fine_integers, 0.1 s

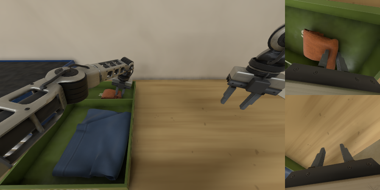R 370 -330 982, 0 0 -100, -48 -88 0, 48. L 603 151 831, -1 33 -95, 2 -95 -33, 25. Base. Head 0 40. Camera 125 0 1226, 76 0 -65, 0 -100 0
36989,-32997,98225,30411,-7841,37,4778,60339,15053,83060,-28102,-367,37,2536,0,0,0,-1,7017

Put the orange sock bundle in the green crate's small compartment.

36991,-33004,98219,30413,-7841,35,4779,60339,13712,83380,-28625,-371,47,2778,-21,-6,2,2,7026
